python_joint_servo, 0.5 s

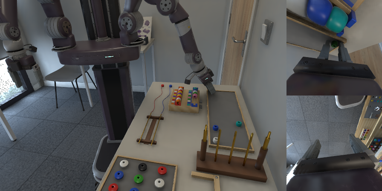R joints 17 3 34 121 0 23 -17, 316 -266 204, 0 0 -100, 0 100 0, 94. L joints 72 18 90 53 -127 15 148, 144 599 29, -5 50 -86, -99 -10 0, 30. Torso joints 774. Base. Camera 1039 290 519, -87 -6 -49, -3 100 -8
right.servo_j([0.296, 0.049, 0.586, 2.106, 0.002, 0.402, -0.298])
right.gripper.move(0.094)
left.servo_j([1.261, 0.312, 1.571, 0.918, -2.212, 0.256, 2.589])
left.gripper.move(0.030)
torso.move(0.774)
base.move(0.000, 0.000, 0.000)

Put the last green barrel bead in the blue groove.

right.servo_j([0.296, 0.049, 0.586, 2.105, 0.001, 0.402, -0.297])
left.servo_j([1.262, 0.307, 1.594, 0.896, -2.225, 0.256, 2.602])
left.gripper.move(0.018)
